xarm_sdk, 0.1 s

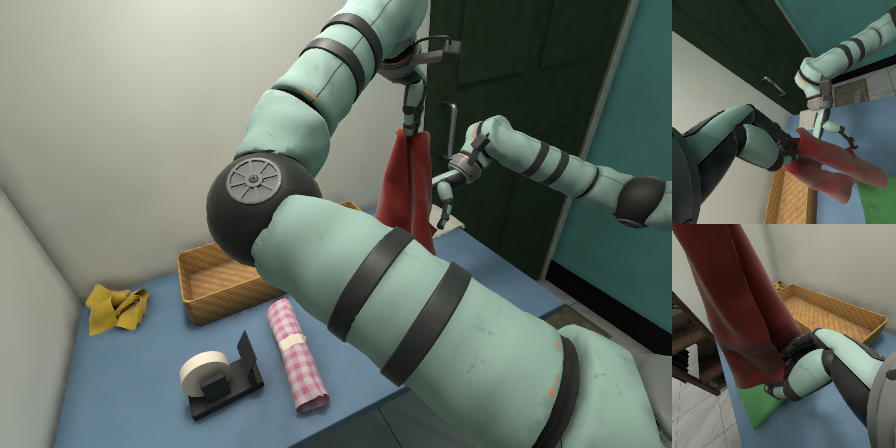R 529 63 983, -60 53 -60, 76 60 -24, 30, tips 13 18 104, 18 60 105, 3 60 105. L 544 101 1171, 0 0 -100, -67 74 1, 0, tips 13 -28 104, 18 -39 104, 4 -41 104. Base. Camera 86 427 1370, 77 -31 -56, -42 -91 -8
right.set_servo_cartesian([529.0, 63.3, 983.4, -157.9, -49.8, 110.8])
right.set_gripper_position(313)
right.move_thumb(12.8, 17.9, 104.3)
right.move_index(17.7, 60.1, 105.0)
right.move_middle(3.1, 60.4, 105.0)
left.set_servo_cartesian([544.4, 100.9, 1171.5, 179.7, 0.1, -138.1])
left.set_gripper_position(0)
left.move_thumb(12.6, -28.2, 104.2)
left.move_index(17.5, -38.8, 104.3)
left.move_middle(4.1, -41.0, 104.4)
base.move(0.0, 0.0, 0.0)

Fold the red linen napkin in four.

right.set_servo_cartesian([524.7, 67.1, 979.8, -157.9, -49.8, 110.8])
right.set_gripper_position(316)
right.move_thumb(13.1, 17.9, 104.6)
right.move_index(17.7, 60.6, 104.7)
right.move_middle(3.1, 61.1, 104.6)
left.set_servo_cartesian([544.5, 100.9, 1171.5, 179.6, 0.0, -138.1])
left.move_thumb(15.3, -49.6, 95.7)
left.move_index(15.9, -26.7, 98.0)
left.move_middle(3.8, -36.4, 101.7)
base.move(-0.1, -0.2, 0.0)
